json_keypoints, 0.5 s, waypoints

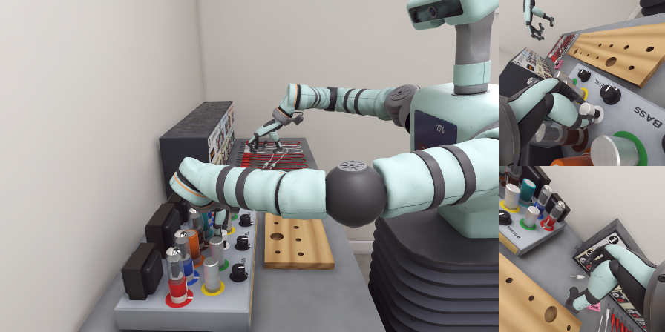R 500 -234 181, 1 0 -100, 100 0 1, 33, tips 12 8 92, 12 71 93, 6 36 62. L 603 84 93, 0 -1 -100, 17 99 -1, 12, tips 11 -23 105, 12 -57 105, 5 -38 53. Base. Camera 498 717 494, 5 -94 -35, -100 -4 -3
{"right": {"points": [498.9, -234.0, 301.3, 473.2, -234.2, 181.1, 526.0, -234.0, 181.4], "thumb": [12.5, 8.2, 91.7], "index": [12.4, 70.7, 92.8], "middle": [5.5, 36.4, 62.4]}, "left": {"points": [602.6, 85.0, 212.7, 605.8, 100.1, 92.6, 600.3, 68.4, 92.8], "thumb": [11.5, -22.7, 104.6], "index": [12.3, -57.3, 105.5], "middle": [5.4, -37.9, 53.0]}, "base": [0.0, 0.0, 0.000]}

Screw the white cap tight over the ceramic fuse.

{"right": {"points": [498.8, -234.0, 301.4, 473.3, -234.2, 181.2, 525.7, -234.0, 181.5], "thumb": [12.6, 8.7, 91.4], "index": [12.2, 70.8, 92.8], "middle": [5.5, 36.4, 62.5]}, "left": {"points": [602.3, 85.0, 213.0, 606.0, 104.1, 93.0, 599.4, 65.4, 93.0], "thumb": [12.5, -16.5, 104.6], "index": [12.6, -61.0, 105.5], "middle": [5.4, -36.2, 59.8]}, "base": [0.2, 0.0, 0.000]}
